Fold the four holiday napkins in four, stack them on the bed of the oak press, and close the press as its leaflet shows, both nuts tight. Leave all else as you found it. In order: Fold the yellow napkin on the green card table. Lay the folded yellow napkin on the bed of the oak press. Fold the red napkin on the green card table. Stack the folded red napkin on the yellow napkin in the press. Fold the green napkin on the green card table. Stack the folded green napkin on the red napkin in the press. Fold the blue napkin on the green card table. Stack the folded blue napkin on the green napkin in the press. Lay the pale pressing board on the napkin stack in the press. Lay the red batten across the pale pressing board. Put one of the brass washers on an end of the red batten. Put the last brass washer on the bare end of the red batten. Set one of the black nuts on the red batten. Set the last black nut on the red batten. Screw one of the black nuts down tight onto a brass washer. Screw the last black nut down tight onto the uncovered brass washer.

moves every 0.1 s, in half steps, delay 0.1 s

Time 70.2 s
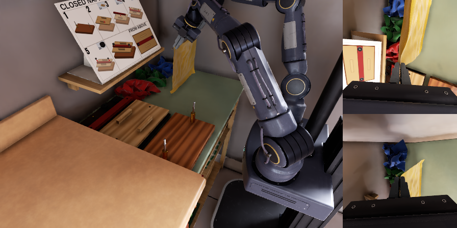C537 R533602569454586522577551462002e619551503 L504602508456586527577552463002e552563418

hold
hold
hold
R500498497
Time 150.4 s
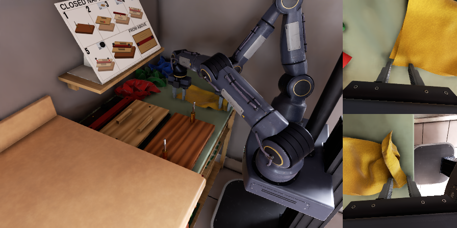C537 R568672484499600501590501456031e611548491 L511672506500600501590500456041e541593436

R503502498
hold
hold
R503502498500500500496 L500502497498500501494
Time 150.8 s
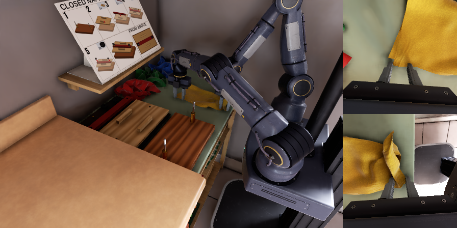C537 R568672484499600501590501456026e611548492 L511672506501600501590500456035e541593436

hold
hold
L500502497501500502500
R503502498499500498495 L500502497501500502494
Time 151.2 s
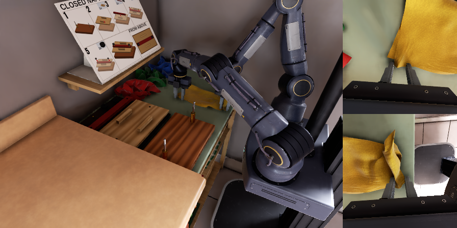C537 R568672484499600501590501456023e611548492 L512672506500600500590500456030e541594436

hold
hold
hold
R503502498499500498495 L499502498500500500493
hold
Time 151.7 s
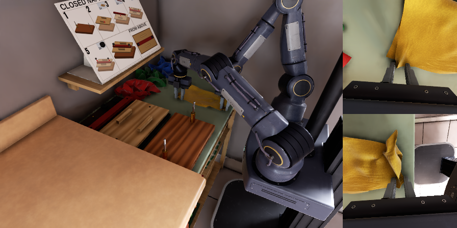C537 R568672484499600501590501456018e611548492 L512672506500600500590500456024e541593436

hold
hold
R505502496502500499496 L499502498500498503494
hold
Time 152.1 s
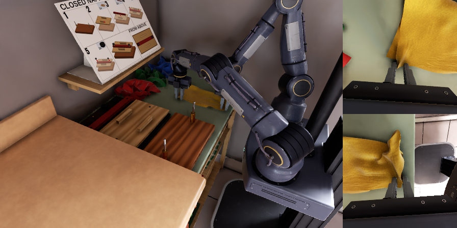C537 R568672484499600500590501456013e611548492 L512672506501600500590499456017e541593436

L499502498501500502500
R505502496499500498500
R505502496499500498497 L499502498501500502496
hold
